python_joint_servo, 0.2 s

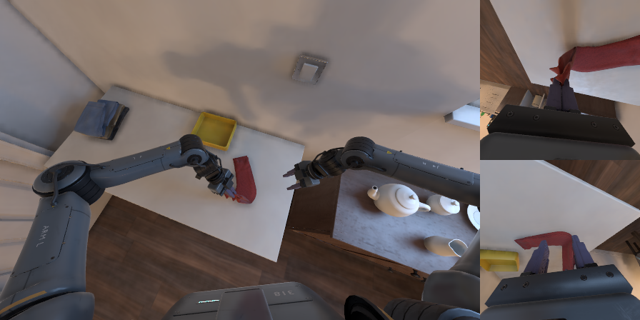R joints 77 68 -105 117 -50 5 38, 358 -229 151, -5 46 -88, -99 -12 0, 46. L joints 70 29 -95 102 -66 7 40, 332 20 140, -36 -36 -86, 83 -54 -13, 6. Torso joints 549. Base. Head -5 69. Camera 216 -5 826, 36 -3 -93, -9 -100 0
right.servo_j([1.337, 1.185, -1.825, 2.048, -0.876, 0.089, 0.669])
right.gripper.move(0.046)
left.servo_j([1.215, 0.502, -1.650, 1.783, -1.150, 0.128, 0.696])
left.gripper.move(0.006)
torso.move(0.549)
base.move(0.000, 0.000, 0.000)
head.move(-0.088, 1.201)

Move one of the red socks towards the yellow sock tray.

left.servo_j([1.223, 0.473, -1.633, 1.710, -1.163, 0.175, 0.710])
left.gripper.move(0.005)
base.move(0.000, 0.000, 0.001)
